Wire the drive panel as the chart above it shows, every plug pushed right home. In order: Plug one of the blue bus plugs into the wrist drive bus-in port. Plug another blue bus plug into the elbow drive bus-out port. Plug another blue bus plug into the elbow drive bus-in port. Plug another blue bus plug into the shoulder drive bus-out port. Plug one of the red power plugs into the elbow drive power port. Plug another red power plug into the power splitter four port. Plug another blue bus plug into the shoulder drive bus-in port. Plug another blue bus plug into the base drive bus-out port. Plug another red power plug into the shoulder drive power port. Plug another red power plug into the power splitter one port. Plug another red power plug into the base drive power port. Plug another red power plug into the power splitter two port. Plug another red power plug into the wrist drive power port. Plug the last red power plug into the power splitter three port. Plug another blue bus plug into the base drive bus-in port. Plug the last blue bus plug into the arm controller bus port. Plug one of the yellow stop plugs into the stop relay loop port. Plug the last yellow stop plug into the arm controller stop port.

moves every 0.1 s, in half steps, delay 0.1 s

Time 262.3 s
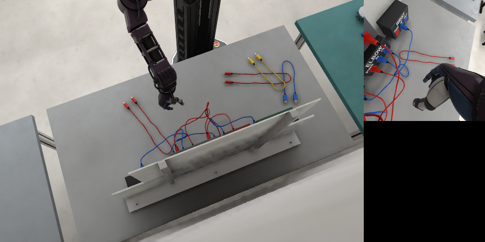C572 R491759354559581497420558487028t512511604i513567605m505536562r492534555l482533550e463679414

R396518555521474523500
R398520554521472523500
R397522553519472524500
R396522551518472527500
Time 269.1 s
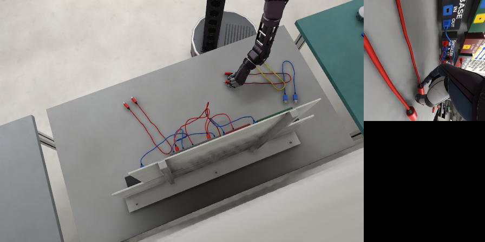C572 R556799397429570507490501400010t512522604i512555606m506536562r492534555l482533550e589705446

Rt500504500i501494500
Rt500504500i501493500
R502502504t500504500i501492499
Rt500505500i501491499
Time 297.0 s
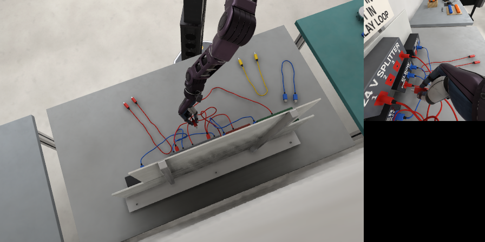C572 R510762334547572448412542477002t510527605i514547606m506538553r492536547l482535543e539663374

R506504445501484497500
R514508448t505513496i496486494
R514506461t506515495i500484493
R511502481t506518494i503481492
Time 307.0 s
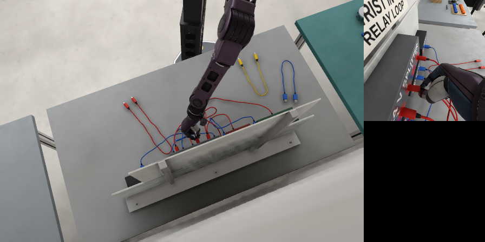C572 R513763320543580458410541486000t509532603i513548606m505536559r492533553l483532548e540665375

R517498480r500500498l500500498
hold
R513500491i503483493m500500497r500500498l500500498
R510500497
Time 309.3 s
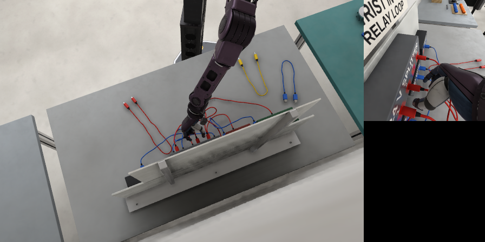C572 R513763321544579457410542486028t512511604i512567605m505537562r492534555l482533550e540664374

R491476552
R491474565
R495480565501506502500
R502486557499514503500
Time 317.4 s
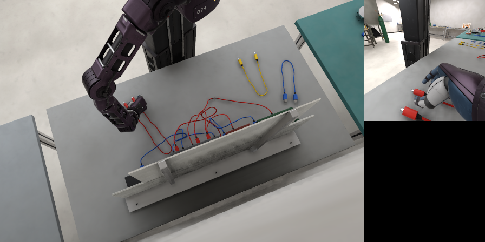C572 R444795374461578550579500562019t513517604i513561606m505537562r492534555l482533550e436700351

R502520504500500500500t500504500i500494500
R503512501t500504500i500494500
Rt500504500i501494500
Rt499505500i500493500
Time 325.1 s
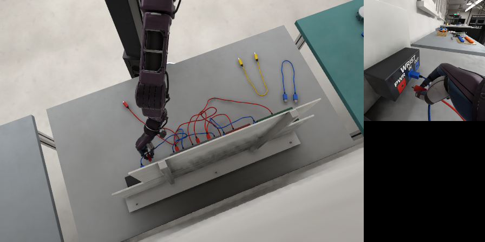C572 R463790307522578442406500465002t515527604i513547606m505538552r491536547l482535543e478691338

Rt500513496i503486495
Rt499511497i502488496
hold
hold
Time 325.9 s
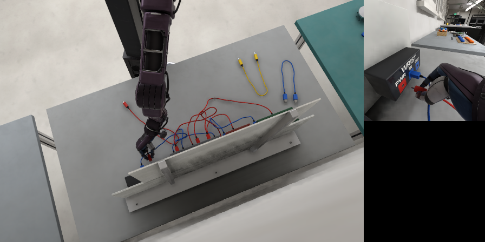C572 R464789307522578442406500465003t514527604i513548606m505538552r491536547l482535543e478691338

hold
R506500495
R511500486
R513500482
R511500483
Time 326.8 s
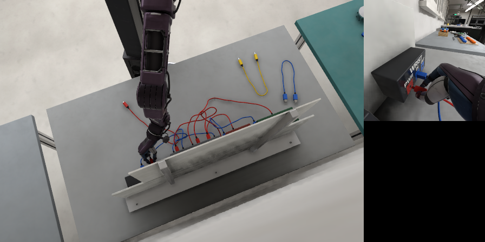C572 R466790302521579442406500465003t514527604i513548606m505538552r491536547l482535543e479691337

R504498494
R504498494500502500500
R506498495500506500500t500512496
R508500494500510500500t500513496i502486495
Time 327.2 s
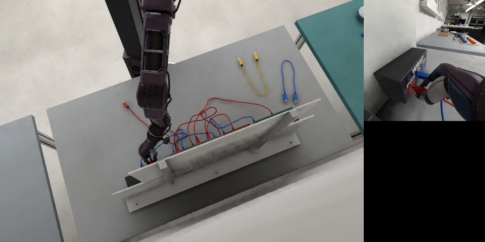C572 R466790301521579442406500466003t514527604i513548606m505538552r491536547l482535543e479691337

R507500496500508500500t501515495i503483494
Rt502517494i503481492
Rt503519493i504478491
Rt504521492i504476489
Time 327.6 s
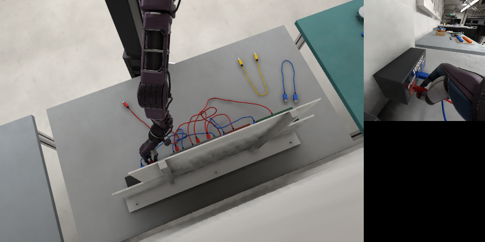C572 R467790300518579442404500470002t513528604i516548607m505538552r491536547l482535543e479691337

Rt503523490i502474486
Rt504523490i504474487
Rt504524490i505475488
Rt504526489i505472486
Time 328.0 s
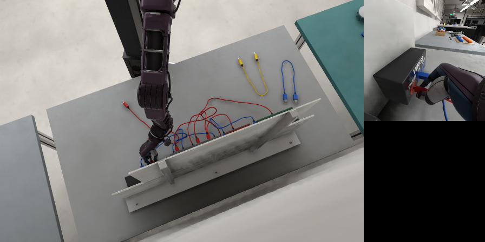C572 R467790300518579442404500470002t513528604i513547606m505538552r491536547l482535543e480691337

R505498497497506499500t504528487i506470484
R505498497499514498500
R509498495500520496500t505528486i506470483
R511498490503522492500
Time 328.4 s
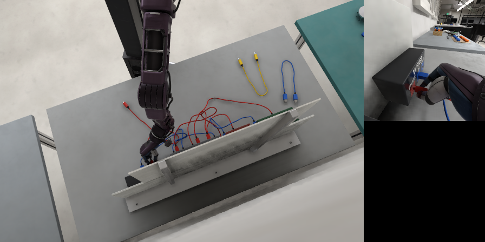C572 R467790300515579440402501478002t512528604i513548606m505538552r491536547l482535543e480691337

R512498487503522489500
R511498486504520487500
R511498483503518487500t508526488
R512498480503516489500
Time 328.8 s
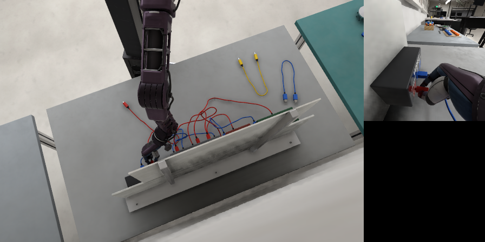C572 R468790299513579441401509490001t510530603i513549607m505538552r491536547l482535543e480690336

R513498478503512492500
R512498480
R513498482498502496500t511524489
R511500486497500499500
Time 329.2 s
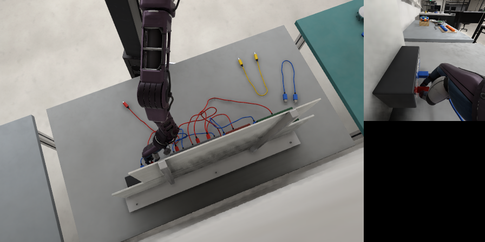C572 R468789298512580441401513498000t507531602i513550607m505538552r491536547l482535543e481688336

R507500492496490506500
R502500499493480513500t508523489i507466481
R500500504492478515500
R499500507493480513500
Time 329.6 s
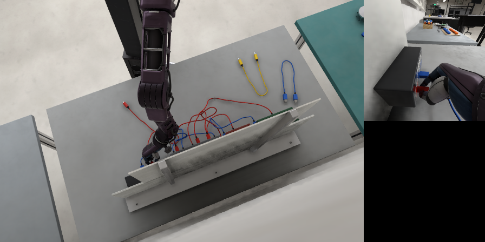C572 R468789298512579440401507488000t509531603i513549607m505538552r491536547l482535543e481690336

R498500505497488508500
Ri507467482
R502498504t504522491i506470485
Rt504525488i506468482
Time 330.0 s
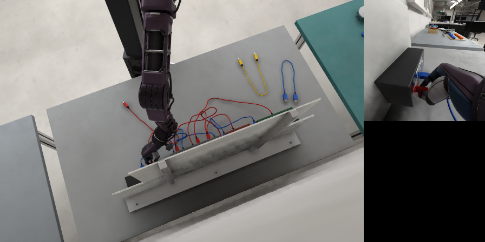C572 R468789298513579440402503483001t510530603i513549607m505538552r491536547l482535543e481690337

Rt503520492i505474488
Rt502511496i503486495
Rt500501500i500499500
R502498504t500498500i499502500
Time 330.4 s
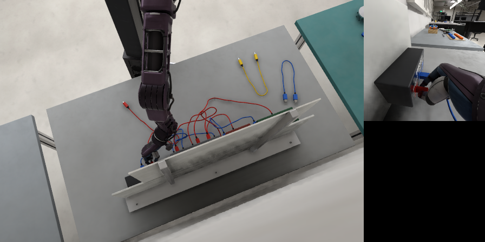C572 R468789299513579440402503483002t510529603i515550607m505538552r491536547l482535543e481690337

Rt500496500i499504500
Rt500491500i498510499m500500502r500500501l500500501
Rt501481500i499520497m500499504r500498503l500499503
Rt502486501i499516498m500497505r500498506l501497504
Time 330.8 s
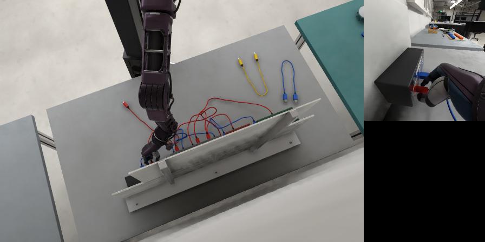C572 R468789299513579440402503483016t510520604i513559606m506538554r492536548l481535544e481690337

Ri500509499m500500505r500499503l500499503
Ri500501500m500500505r500500502
Rt501500500m500501505r500500502l500500501
R497492511
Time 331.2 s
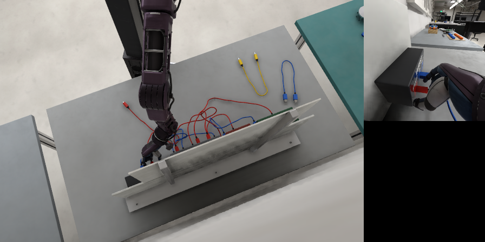C572 R468789299513579440402503483028t512511604i512567605m506537561r492534552l481534547e481690337

R490480530l500500501
R485466555498508501500r500500502l500500501
R481458582498526501500l501500501
R483458599498546501500l501500501
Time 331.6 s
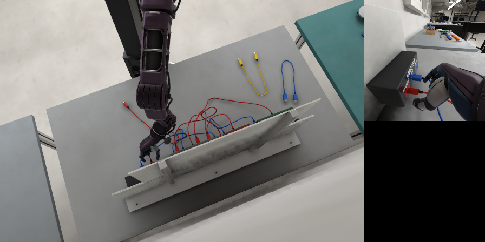C572 R465784308508579439401503490028t512512604i512567605m506537562r492534554l482533548e479685335

R489464607500562500500l501500501
R495474606501574502500l500500501
R498482602499578503500l500500501
R501486598499580503500
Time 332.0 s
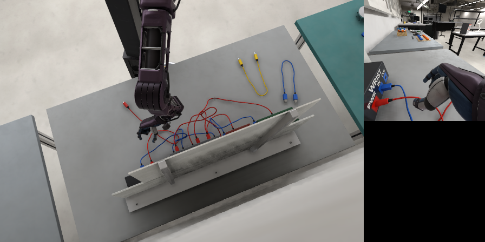C572 R462778329480579441406502535028t512512604i512567605m506537562r492534555l482533549e480683334

R502490593501580502500
R502492587501580502500
R502494582501580502500
R503496577500580500500
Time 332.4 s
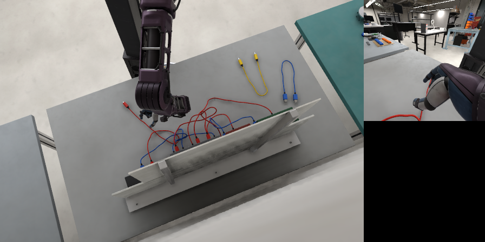C572 R462776344455578457432501573028t512512604i512567605m506537562r492534555l482533550e480683333

R504498570500580500500
R504498561501580502500
R501500551501576502500
R501500542502572499500
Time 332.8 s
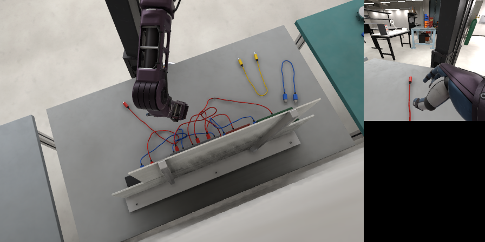C572 R462776360438578490484500599028t512512604i512567605m506537562r492534555l482533550e478681333

R500500531500568500500
R503502519500562500500
R501502511500554500500
R503500505499544498500
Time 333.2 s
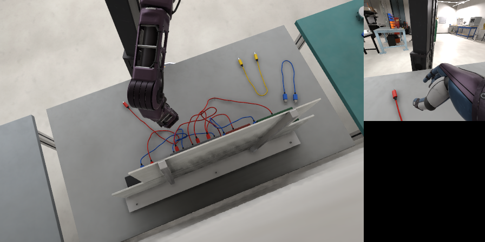C572 R462776365439577517526500597028t512512604i512567605m506537562r492534555l482533550e475679333

R501500502500534500500
R501500502500524500500
R501500502
hold
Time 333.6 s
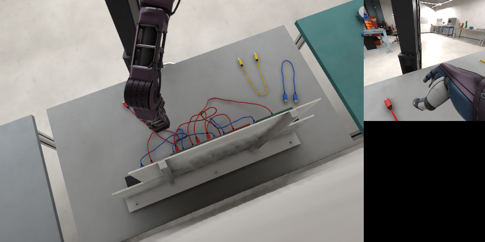C572 R462776365443577527542500591028t512512604i512567605m506537562r492534555l482533550e473678333

hold
hold
B500499497
B502497486
B505494469
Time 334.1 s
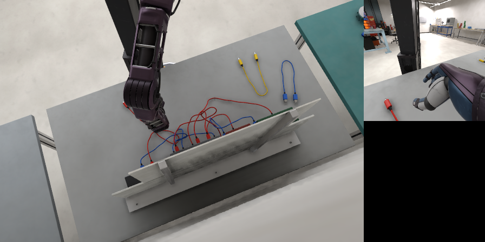C572 R461776365443577528544500590028t512512604i512567605m506537562r492534555l482533550e471678333

B507491452
B509488441
B510487436
B509487435
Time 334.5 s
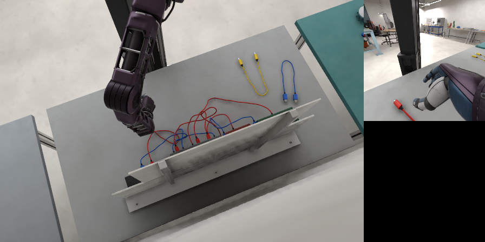C572 R451776363448577536556500583028t512512604i512567605m506537562r492534555l482533550e460678330

B508488439
B507490449
B506493464
B503497481
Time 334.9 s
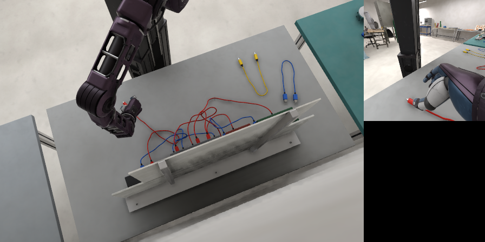C572 R439776363455578544570500571028t512512604i512567605m506537562r492534555l482533550e439678330

hold
hold
hold
hold
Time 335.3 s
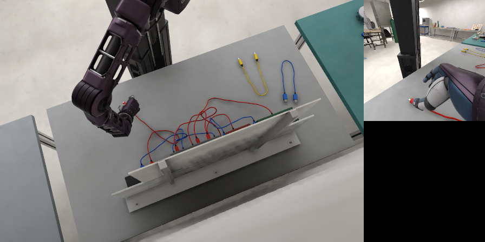C572 R438776364455577545571500571028t512512604i512567605m506537562r492534555l482533550e438678330

R500504500
R497528504
R494554505
R495566507
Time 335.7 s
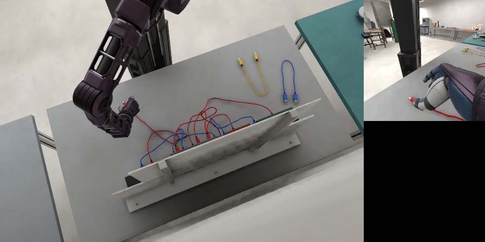C572 R438779364455577545571500571028t512512604i512567605m506537562r492534555l482533550e438680331

R495560507
R498538505
hold
hold
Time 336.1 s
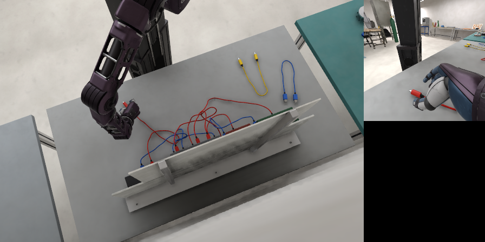C572 R437789365455577545571500571028t512512604i512567605m506537562r492534555l482533550e439692336

hold
hold
R497510508500504500500t500505500i500495500
R493520517500508500500
R491528522498510501500i500495500
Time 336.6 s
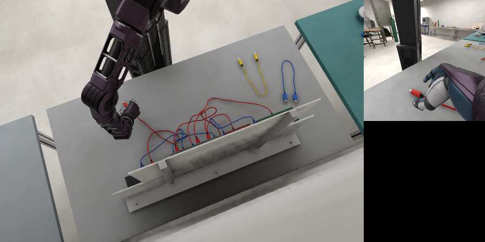C572 R436791366456577546572500570025t512513604i512565605m506537562r492534555l482533550e439694338

R492530520498508501500t500504500i500495500
R496532513498506501500t500504500i500496500
R499528507i500496500e497534529
R502518504t500504500i500496500e497524524
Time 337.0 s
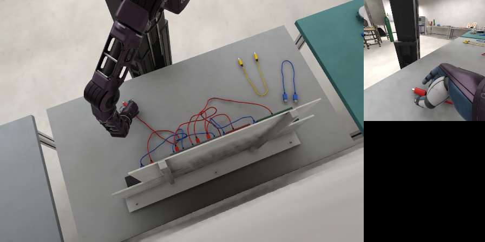C572 R435796369458577547575500566018t513518604i512560605m506537562r492534555l482533550e439699341

R502510504i500496500e497514517
R501504502t500504500i500496500e501508506
Ri500496500
Rt499504500i500496500
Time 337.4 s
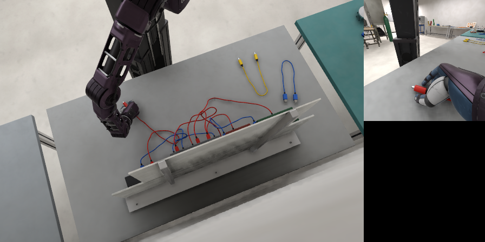C572 R435799369458578547575500566013t513521604i513556605m506537562r492534555l482533550e438702345

Rt499504500i500495500
Rt499504500i500495500
Rt499504500i500495500
Rt499505500i500494500
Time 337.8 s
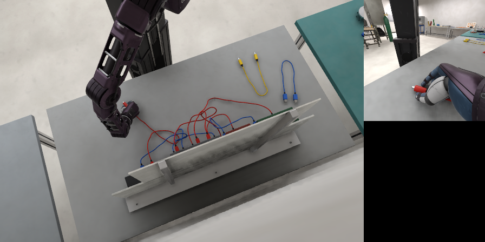C572 R435798369458577548575500566007t513525605i513553606m506537562r492534555l482533550e438702345

Rt499505500i500493500
Rt499505500i501493500
R500504500t500506498i501492497
Rt501514495i503484493m500500498r500500498l500500499
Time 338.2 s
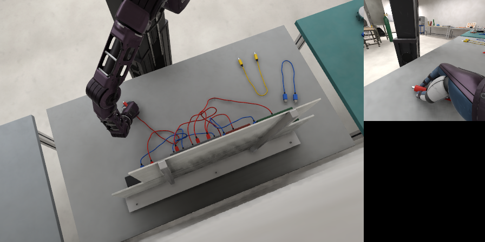C572 R435798369458577548575500566003t513528605i513550607m506537562r492534555l482533550e438702345

Rt502522490i505476487m500500497l500500498
R501492497t502525488i505474486r500500498l501500498
R503470489t502526488i505473486m500500497r500500498l501501498
R501444475500490500500t502524490i505477489m500500497r500500498l501501498
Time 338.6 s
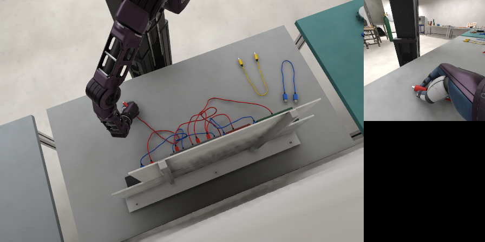C572 R435798369458578547575500566001t514529604i513549605m506537560r492534553l482533548e438702344

R494424458500470500500t501516494i503484494r500500498
R483418444500452500500t501514495i503486495m500500497r500500498l500500498
R474424432500438500500t501517494i503483493r500500498l500500498
R466436430503432501500t502519493i503480491m500500498r500500498
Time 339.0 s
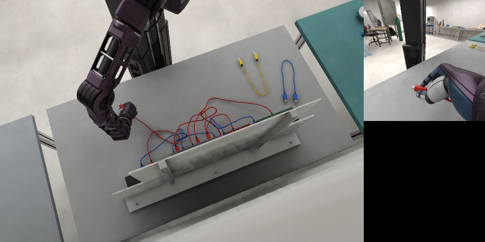C572 R432783359449578536558501581002t513529604i515550606m506537556r492534551l482534546e438684333

R463446431503428501500t503521491i503477489m500500498r500500498l500500498
R463454436501428502500t503524490i505475488m500500498r500501498
R465462444500428500500t504526488i506473487l500501499
R471472456500432500500m500501498l500501499
